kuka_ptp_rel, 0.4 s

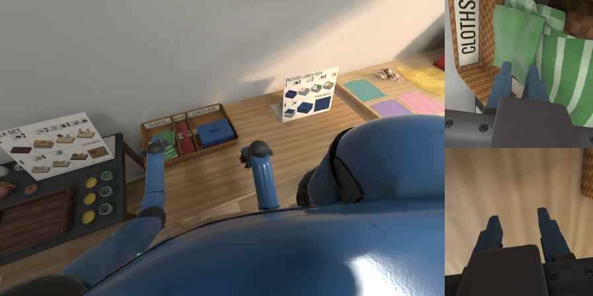R joints 10 -14 131 3 -102 -100, 381 -260 883, 26 0 -96, 96 0 26, 47. L joints -8 19 72 -9 -46 -78, 705 151 830, 72 1 -70, -70 -1 -72, 21. Torso joints 686. Base. Camera 94 -24 1597, 49 -18 -85, -35 -94 0

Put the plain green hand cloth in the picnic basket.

L: PTP_REL {A1 -0.01, A2 -3.46, A3 8.59, A4 0.93, A5 -6.77, A6 -1.30}
